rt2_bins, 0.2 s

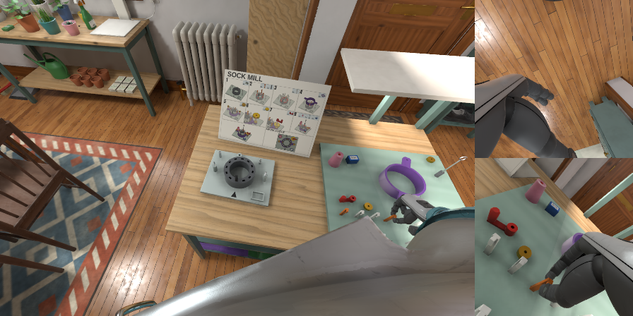R 136 -595 853, -1 0 -100, 86 -50 -1, 1, tips 15 34 124, 16 56 125, 7 43 67. L -258 381 718, -95 20 -25, -27 -9 96, 96, tips 15 12 123, 21 -106 124, 4 -106 125. Base. Head -21 54. Camera 96 -26 1504, 55 -21 -81, -36 -93 0

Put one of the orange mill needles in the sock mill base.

0 129 129 151 128 128 128 255 128 128 128 128 128 128 128 128 128 128 128 128 128 128 128 0 128 128 128 128 128 128 128 128 128 128 128 128 128 128
